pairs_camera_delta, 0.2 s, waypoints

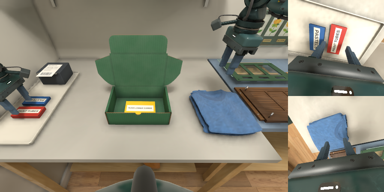R 295 -103 471, -2 73 68, 1 -68 73, 44. L -483 34 519, 0 75 67, 0 67 -75, 64. Base. Head 0 42. Camera 433, 0 -74 -67

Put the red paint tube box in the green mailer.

R: position x=-1 y=+1 z=+0 | L: position x=+1 y=-1 z=+0 rotation rx=+0.0 ry=+0.1 rz=+0.2 | base forward=-1 left=+0 turn_left=+0.0
